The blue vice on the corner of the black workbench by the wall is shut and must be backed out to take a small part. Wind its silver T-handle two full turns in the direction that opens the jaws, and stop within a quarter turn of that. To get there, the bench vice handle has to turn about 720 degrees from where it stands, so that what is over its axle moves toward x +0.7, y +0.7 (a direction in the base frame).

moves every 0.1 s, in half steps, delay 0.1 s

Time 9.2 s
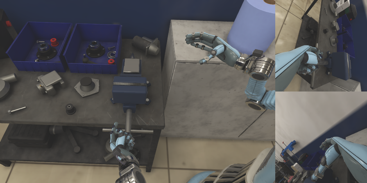C552 R561620398404519479476490597108t516523626i525655627m507655627r489656622l472656603e650682380 L494670337551496586560430461000t534381586i532333627m506437569r491442563l478443557e548679241

L499556498
L513560497
L526562497
L542554497i498499499
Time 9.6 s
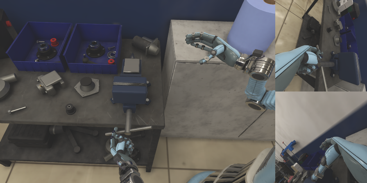C552 R561620398404519479476490597108t516523626i525655627m507655627r489656622l472656603e650682380 L495684336550496586561430461000t534381586i534334627m506437569r491442563l478443557e555684241

L556542496
L565526494i497500500
L567512495
L567494495i497502502
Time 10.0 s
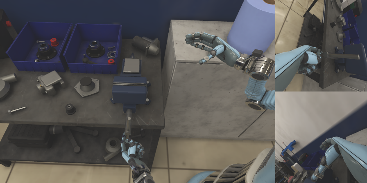C552 R561620398404519479476490597108t516523626i525655627m507655627r489656622l472656603e650682380 L506690336550496587561430462000t534381586i533331625m506437569r491442563l478443557e564688238

L566476496i497503502
L556460496i497504503
L546448497i498505503
L530440499i499505503
